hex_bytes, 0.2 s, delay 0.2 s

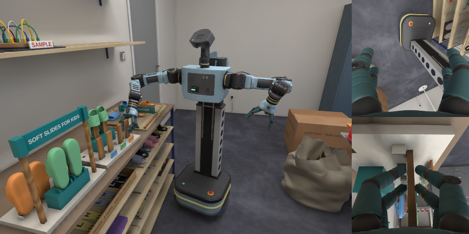R -300 521 1129, -16 78 -60, 96 -2 -29, 13, tips 18 -14 130, 19 15 131, -19 15 131, -19 -15 131. L 461 456 1079, -25 92 30, -84 -36 40, 112, tips 19 66 131, 19 -66 131, -19 -66 131, -19 66 131. Base. Camera 594, -1 37 93, 100 2 0

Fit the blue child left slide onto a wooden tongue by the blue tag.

7FD802767800800800D1E800800800800800800800800800800800800800800800800800800000800800800800800800800800800800800800800800800
